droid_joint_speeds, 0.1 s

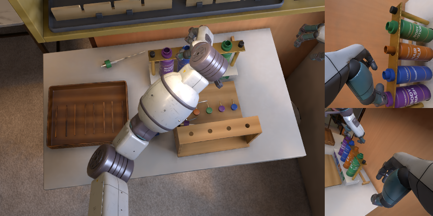R joints 114 79 -96 93 127 -40 -48, 737 -470 269, 23 20 -95, 70 64 31, 47, tips 21 24 154, 30 92 155, 5 92 155. L joints 73 4 -47 94 -2 -90 -6, 833 -71 228, 41 52 -75, -79 61 -1, 28, tips 24 -25 133, 24 -92 135, 9 -54 93. Torso joints 481. Base. Camera 263 77 1195, 33 -4 -94, -13 -99 0

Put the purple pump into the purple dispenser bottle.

[0.00, 0.00, 0.00, 0.00, 0.00, 0.00, 0.00, 0.60, 0.000, 0.000, 0.000, 0.000, 0.000, 0.000, 0.000, 0.000, 0.000, 0.01, 0.00, 0.01, 0.03, 0.01, -0.03, -0.01, 0.77, 0.000, 0.000, 0.000, 0.000, 0.000, 0.000, 0.000, 0.000, 0.000, 0.000, 0.000, 0.000, 0.00]
